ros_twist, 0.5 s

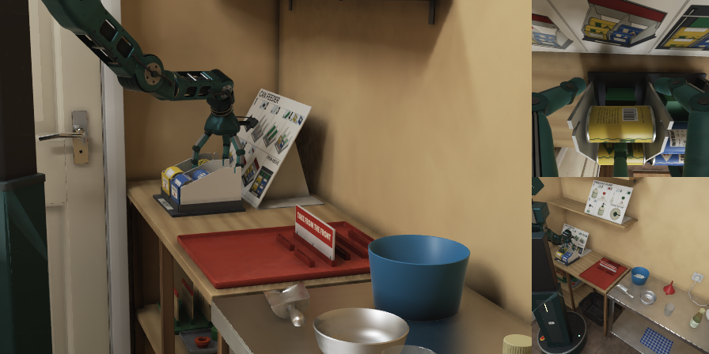R 639 -58 88, -3 2 -100, -93 -37 2, 106, tips 0 -57 153, 49 28 152, -61 35 153. Base. Camera -1314 -1400 587, 83 51 -22, 52 -85 1

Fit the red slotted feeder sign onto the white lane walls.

twist: {linear: {x: -0.003, y: -0.004, z: 0.116}, angular: {x: -0.01, y: 0.01, z: 0.00}}
gripper: {position: 0.103}
thumb: {thumb_x: 0.000, thumb_y: 0.002, thumb_z: -0.001}
index: {index_x: -0.007, index_y: -0.003, index_z: 0.000}
middle: {middle_x: 0.004, middle_y: -0.002, middle_z: 0.000}
cmd_vel: {linear: {x: 0.000, y: 0.000}, angular: {z: 0.000}}
